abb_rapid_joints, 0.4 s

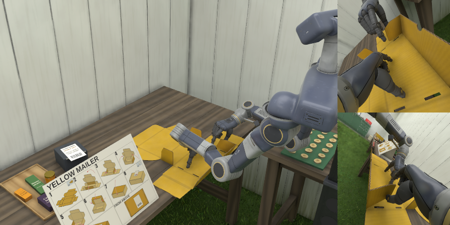R joints 1 16 18 74 62 -89 -91, 477 -106 868, 16 47 -86, 28 82 50, 37, tips 15 10 124, 15 81 125, 6 44 74, -10 40 66, -21 39 59. L joints -1 38 -20 49 49 -76 -80, 525 11 812, 1 -1 -100, -1 100 -1, 73, tips 16 14 122, 15 -105 124, 6 -44 74, -10 -40 66, -21 -39 60. Torso joints 649. Base. Camera -271 1228 1904, 54 -68 -50, -78 -62 0
T_ROB_R: MoveAbsJ [0.8,15.6,18.4,74.1,62.3,-89.3,-91.0], vmax, fine, tool0;
T_ROB_R: g_MoveTo 37.2;
T_ROB_R: Set_thumb [14.5,10.4,124.2];
T_ROB_R: Set_index [15.3,81.3,125.4];
T_ROB_R: Set_middle [6.2,43.8,74.1];
T_ROB_R: Set_ring [-9.8,40.1,66.1];
T_ROB_R: Set_little [-21.0,39.1,59.2];
T_ROB_L: MoveAbsJ [-1.1,38.1,-19.9,49.0,49.2,-76.2,-79.8], vmax, fine, tool0;
T_ROB_L: g_MoveTo 73.4;
T_ROB_L: Set_thumb [15.6,14.2,121.9];
T_ROB_L: Set_index [15.5,-104.6,123.7];
T_ROB_L: Set_middle [6.2,-43.8,74.3];
T_ROB_L: Set_ring [-10.0,-40.2,65.9];
T_ROB_L: Set_little [-21.5,-39.4,60.1];
Set_torso [649.3];
Set_base [0.0,0.0,0.0];

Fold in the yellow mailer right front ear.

T_ROB_R: MoveAbsJ [-0.4,18.1,14.1,69.4,62.0,-100.3,-97.6], vmax, fine, tool0;
T_ROB_R: g_MoveTo 34.6;
T_ROB_R: Set_thumb [14.5,13.4,124.2];
T_ROB_R: Set_middle [6.3,43.7,74.9];
T_ROB_R: Set_ring [-9.9,39.9,66.8];
T_ROB_R: Set_little [-20.7,39.1,59.2];
T_ROB_L: MoveAbsJ [-1.4,38.1,-20.0,46.2,49.3,-75.1,-81.7], vmax, fine, tool0;
T_ROB_L: g_MoveTo 58.9;
T_ROB_L: Set_thumb [13.2,7.5,122.1];
T_ROB_L: Set_index [17.5,-91.3,126.9];
T_ROB_L: Set_middle [6.2,-43.8,73.7];
T_ROB_L: Set_ring [-10.0,-40.3,65.7];
T_ROB_L: Set_little [-21.2,-39.4,60.3];
Set_torso [648.3];
Set_base [-0.1,-0.2,0.0];
